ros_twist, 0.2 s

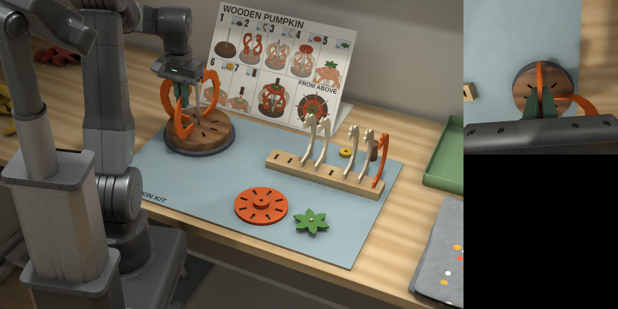R 465 -51 165, 0 -1 -100, 27 96 -1, 5. Camera -962 -487 1137, 77 17 -61, 20 -98 -2

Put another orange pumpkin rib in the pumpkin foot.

twist: {linear: {x: -0.003, y: 0.001, z: -0.020}, angular: {x: 0.00, y: 0.00, z: 0.00}}
gripper: {position: 0.000}
